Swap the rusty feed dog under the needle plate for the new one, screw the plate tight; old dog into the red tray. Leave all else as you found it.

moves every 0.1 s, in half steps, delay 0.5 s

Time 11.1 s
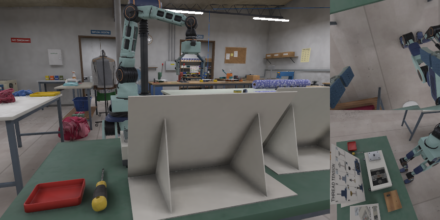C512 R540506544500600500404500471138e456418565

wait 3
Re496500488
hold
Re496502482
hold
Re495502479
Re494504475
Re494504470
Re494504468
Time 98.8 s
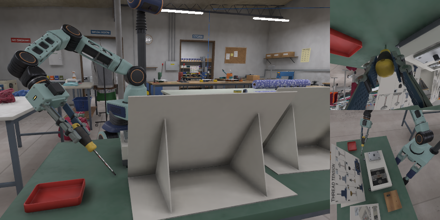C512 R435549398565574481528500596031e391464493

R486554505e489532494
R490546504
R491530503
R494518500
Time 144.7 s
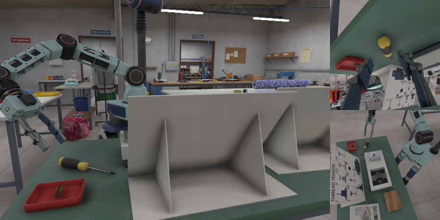C512 R412557405568571480528500596058e384473497

R514516495e500506494
R511512497e500504497
Re500502500
hold
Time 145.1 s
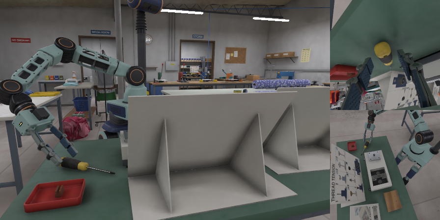C512 R423569403568571480528500596058e384478493

hold
R501502499500502500490
R501502499500500500490
R500502500500500500490
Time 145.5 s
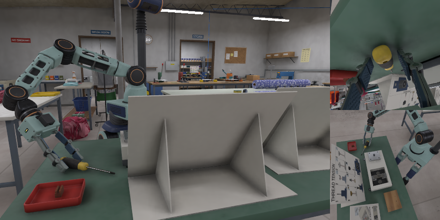C512 R426572402568571480529500596058e384479492

R500504500501500501460
R500504500501500501490
R501504501500500500460
hold
hold
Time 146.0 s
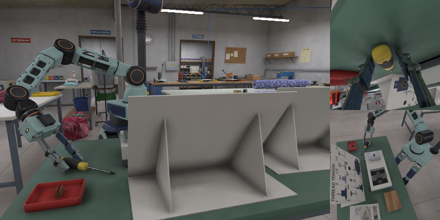C512 R426572402568571480529500596048e384479492

hold
hold
hold
hold
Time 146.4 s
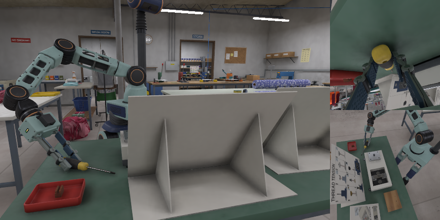C512 R426572401568571479529500596037e385478492

R500498500
R499490496497496503500
R496480484483486508500
R494472470464476515500
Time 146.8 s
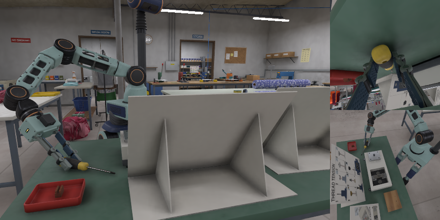C512 R426572402568571479529500596032e384478492

R494462450443460524500e493504513
R499452438428448532500e491508514
R507440438423442541500e494496517
R520428445420438546500e495486521
R535418458421438550500e498476527
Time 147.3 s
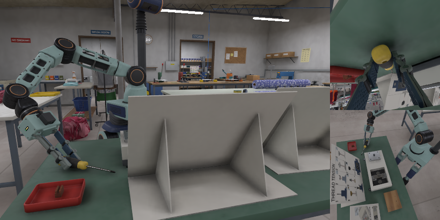C512 R426570400567572479525506597032e385477492

R547416471422438555500e501468533
R561420489425438558500e503460535
R571428505429438562500e508454537
R580440520430440566500
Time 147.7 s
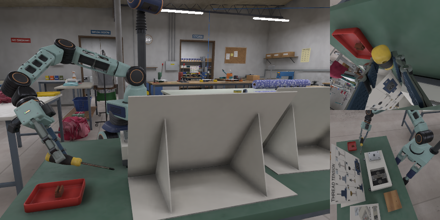C512 R426560388559573466483553583032e384477495

R587456533435442568500
R581480539445450561500
R566504534459460550500
R543518525474474533500
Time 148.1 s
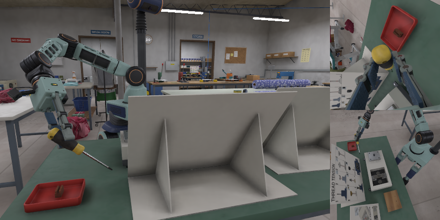C512 R435542382549571449430566525032e384470501

R524524513487486518500
R508524506
R500518500
R499514501
